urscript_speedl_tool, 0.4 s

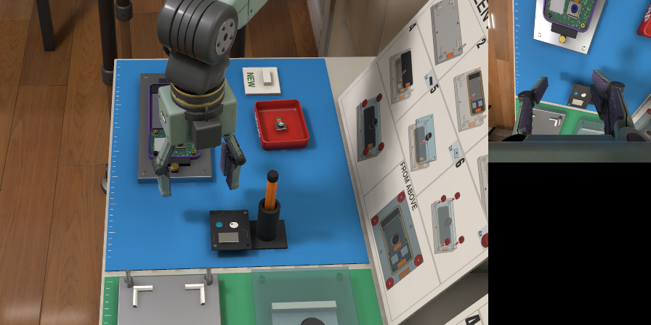R -24 788 721, 0 100 0, 94 0 33, 75. Camera 851, 3 72 69, 100 -5 0

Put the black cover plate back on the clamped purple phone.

speedl(in_tool([-0.086, 0.020, 0.006, 0.00, 0.01, -1.96]), a=5)
rq_move(95)
